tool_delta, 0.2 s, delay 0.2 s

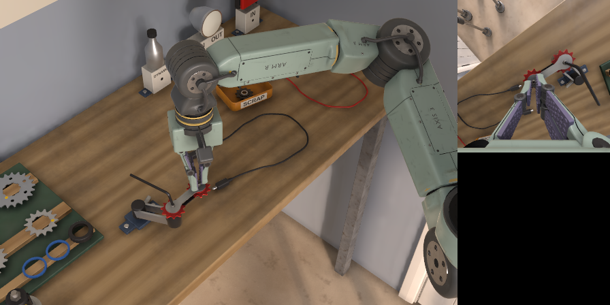R -58 838 739, 0 100 0, -97 0 -25, 7. Camera 940, 0 72 69, 100 0 0

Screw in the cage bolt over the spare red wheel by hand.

R502495501500500606493
